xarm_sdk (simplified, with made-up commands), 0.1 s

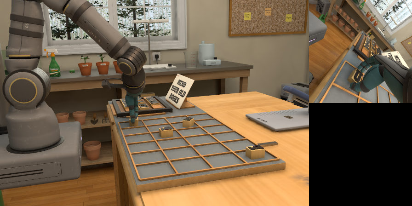R 345 66 43, 0 0 -100, 21 98 0, 41, tips 12 12 104, 18 67 106, 4 66 105. Base. Camera 224 -803 297, 21 95 -23, 97 -23 -4
arm.set_servo_cartesian([345.3, 66.4, 43.3, -179.9, 0.0, 168.1])
arm.set_gripper_position(437)
arm.move_thumb(12.2, 12.5, 104.5)
arm.move_index(18.1, 66.8, 105.6)
arm.move_middle(3.6, 66.3, 105.5)
base.move(0.0, 0.0, 0.0)

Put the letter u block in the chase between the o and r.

arm.set_servo_cartesian([345.0, 67.0, 41.6, -179.8, 0.1, 168.5])
arm.set_gripper_position(441)
arm.move_thumb(12.3, 12.2, 104.5)
arm.move_index(18.1, 67.0, 105.6)
arm.move_middle(3.7, 66.4, 105.5)
